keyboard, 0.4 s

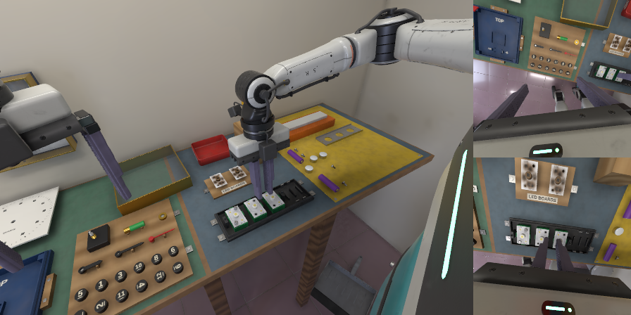R 33 412 377, 5 100 -8, 90 -1 44, 20. L -243 231 177, 0 100 0, 67 0 75, 128. Base. Camera 474, -5 62 78, 100 9 0

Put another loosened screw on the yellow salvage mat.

R> a66 s16 i4 j2
